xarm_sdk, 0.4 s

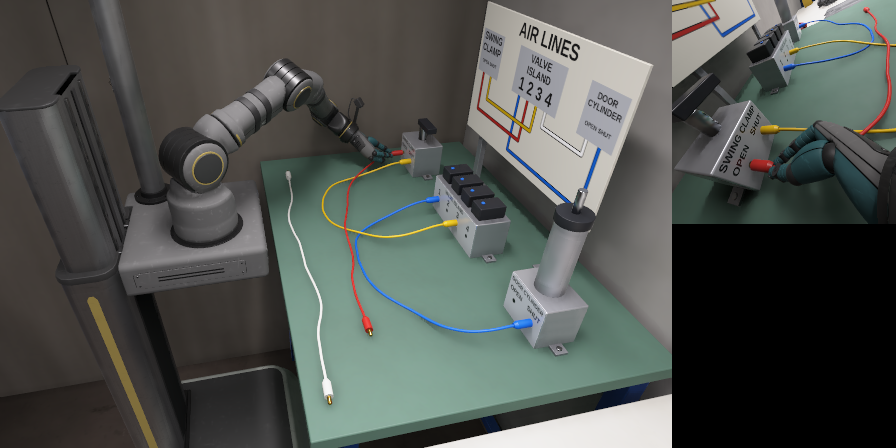R 561 314 42, 89 19 -42, -1 -91 -42, 0, tips 13 32 105, 14 47 106, 5 36 59. Base. Camera 154 -848 655, 17 80 -58, 98 -21 0
arm.set_servo_cartesian([560.9, 313.5, 41.7, -134.4, -53.6, -39.9])
arm.set_gripper_position(0)
arm.move_thumb(13.0, 32.4, 105.5)
arm.move_index(13.7, 46.7, 106.3)
arm.move_middle(5.4, 36.5, 59.1)
base.move(0.0, 0.0, 0.0)

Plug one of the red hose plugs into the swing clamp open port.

arm.set_servo_cartesian([565.4, 312.6, 43.8, -134.3, -53.7, -40.0])
arm.move_thumb(13.6, 43.4, 102.0)
arm.move_index(15.2, 36.4, 102.4)
arm.move_middle(5.4, 36.5, 58.8)
